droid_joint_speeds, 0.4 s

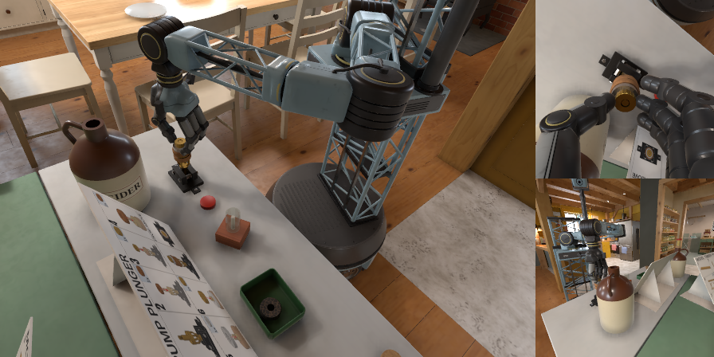R joints -63 85 -92 113 84 90 172, 650 100 160, 0 0 -100, -74 67 0, 26, tips 0 -25 176, 30 30 178, 0 24 180, -30 31 178. Torso joints 487. Camera 710 849 767, -29 -63 -72, -94 34 7

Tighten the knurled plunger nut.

[0.02, 0.22, -0.16, -0.01, 0.14, 0.24, 0.02, 0.93, 0.000, -0.011, 0.011, 0.000, 0.000, 0.000, 0.000, 0.003, 0.001, 0.000, 0.000, 0.000, 0.003]
